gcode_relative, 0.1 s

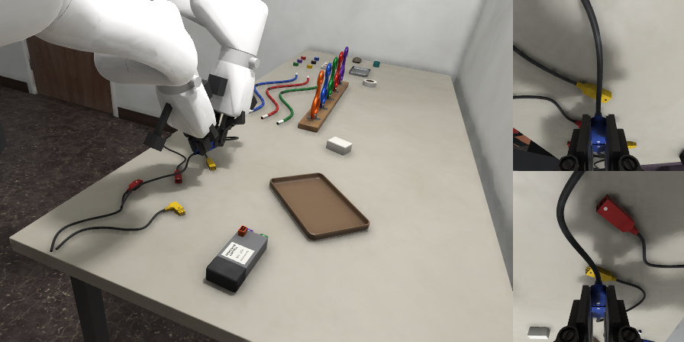R 624 148 79, 30 26 -92, -64 77 0, 13. L 667 185 78, -26 -23 -94, 64 -77 2, 13. Camera 527 -534 417, 27 82 -50, 96 -26 10

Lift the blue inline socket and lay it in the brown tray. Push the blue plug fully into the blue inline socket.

T1 G91 G1 X0.5 Y0.4 Z1.0 A0.5 B-0.1 C0.1 S0.0
T2 G91 G1 X-1.2 Y-1.7 Z0.0 A-0.2 B0.5 C-0.1 S0.0
